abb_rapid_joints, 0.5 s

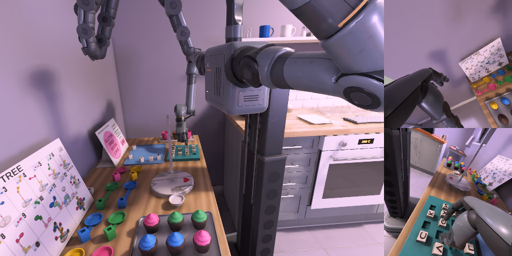R joints 11 107 -93 114 1 28 33, 176 -387 69, -20 3 -98, 42 90 -6, 17, tips 17 23 123, 26 69 125, 6 44 74, -13 40 67. L joints -23 81 66 122 95 -97 20, 390 464 571, 0 0 -100, -100 0 0, 96, tips 17 13 122, 29 -106 123, 6 -107 125, -18 -107 121. Torso joints 790. Base. Camera 395 752 549, -21 -93 -31, -97 23 -3
T_ROB_R: MoveAbsJ [10.8,107.3,-92.5,114.0,0.7,27.9,33.3], vmax, fine, tool0;
T_ROB_R: g_MoveTo 16.8;
T_ROB_R: Set_thumb [16.7,23.2,123.3];
T_ROB_R: Set_index [25.5,69.1,124.8];
T_ROB_R: Set_middle [5.6,43.8,74.4];
T_ROB_R: Set_ring [-13.1,40.5,66.7];
T_ROB_L: MoveAbsJ [-22.8,81.2,66.5,121.9,94.7,-96.7,20.2], vmax, fine, tool0;
T_ROB_L: g_MoveTo 96.0;
T_ROB_L: Set_thumb [16.9,12.7,121.9];
T_ROB_L: Set_index [29.1,-106.0,123.5];
T_ROB_L: Set_middle [5.6,-106.9,124.6];
T_ROB_L: Set_ring [-18.0,-107.0,121.0];
Set_torso [790.5];
Set_base [0.0,0.0,0.0];

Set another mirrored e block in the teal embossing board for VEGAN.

T_ROB_R: MoveAbsJ [30.4,96.0,-94.2,104.1,-18.1,29.8,51.1], vmax, fine, tool0;
T_ROB_R: g_MoveTo 16.3;
T_ROB_R: Set_thumb [16.8,23.3,123.3];
T_ROB_R: Set_index [25.9,69.2,124.8];
T_ROB_R: Set_middle [5.6,43.9,74.4];
T_ROB_R: Set_ring [-13.2,40.7,66.2];
T_ROB_L: MoveAbsJ [-22.7,81.6,66.6,121.5,94.9,-96.9,20.2], vmax, fine, tool0;
Set_torso [788.2];
Set_base [0.0,-0.1,0.0];
